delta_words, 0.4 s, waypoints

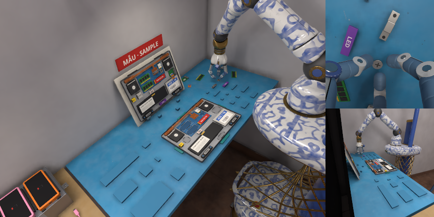R 239 727 1047, 0 100 -1, -68 0 73, 22, tips 0 -19 147, 16 10 147, -16 10 146. Base. Camera 775, -8 67 74, 99 12 0

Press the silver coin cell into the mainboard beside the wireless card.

R right 10 down 3 away 19 cw 3 open 1t500500500i501500500m500501501 B500500500
